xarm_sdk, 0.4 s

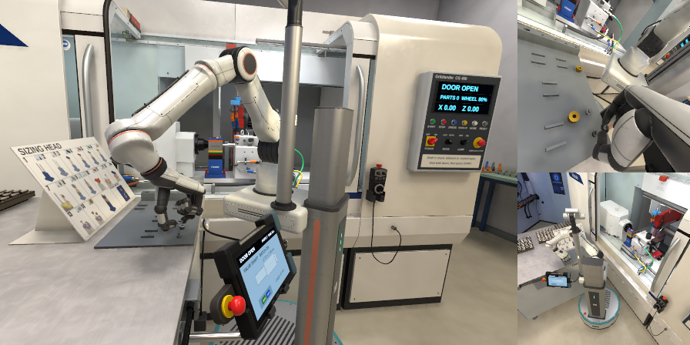R 144 428 965, -1 -3 -100, -12 -99 3, 7, tips 24 44 154, 25 83 157, 9 62 96, -14 59 85, -30 58 77. Base. Camera -393 911 1273, 49 -85 -20, -86 -51 4
arm.set_servo_cartesian([143.6, 428.4, 964.9, 178.2, 0.2, -6.7])
arm.set_gripper_position(45)
arm.move_thumb(24.2, 44.1, 154.3)
arm.move_index(25.4, 83.2, 156.7)
arm.move_middle(9.3, 62.1, 95.6)
arm.move_ring(-14.1, 59.2, 85.4)
arm.move_little(-30.4, 57.6, 77.0)
base.move(0.0, 0.0, 0.0)

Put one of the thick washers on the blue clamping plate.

arm.set_servo_cartesian([144.5, 427.7, 974.1, 178.0, 0.1, -6.7])
arm.set_gripper_position(25)
arm.move_thumb(24.3, 46.1, 153.5)
arm.move_index(25.5, 80.9, 155.5)
arm.move_middle(9.3, 62.2, 95.9)
arm.move_ring(-14.2, 59.3, 85.6)
arm.move_little(-29.8, 57.6, 76.9)
